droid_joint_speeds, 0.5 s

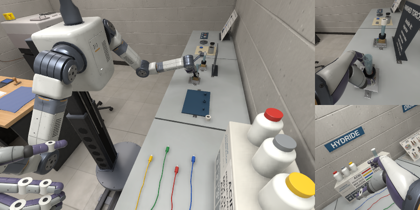R joints -20 28 96 129 91 -81 47, 262 -539 1273, 82 45 -35, 54 -82 21, 96, tips 15 -12 123, 21 106 124, 4 106 125, -13 107 122, -28 104 102. L joints 28 16 -9 78 -26 -91 116, 633 428 917, 49 14 -86, 29 -96 1, 49, tips 15 -15 124, 24 -79 126, 7 -79 125, -10 -40 66, -22 -39 60. Torso joints 798. Base. Camera 464 -655 1513, -11 75 -65, 99 9 -6

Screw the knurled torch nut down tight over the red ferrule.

[0.00, 0.00, 0.01, 0.00, 0.01, 0.00, 0.00, 0.00, 0.000, 0.000, 0.000, 0.000, 0.000, 0.000, 0.000, 0.000, 0.000, 0.000, 0.000, 0.000, 0.000, 0.000, 0.000, 0.65, -0.29, 0.19, -1.13, -0.33, -0.40, 0.98, 0.60, 0.001, -0.011, 0.000, 0.000, 0.014, 0.000, 0.000, 0.010, 0.000, 0.000, 0.000, 0.000, 0.000, 0.000, 0.000, 0.000, 0.000, 0.000, 0.000]
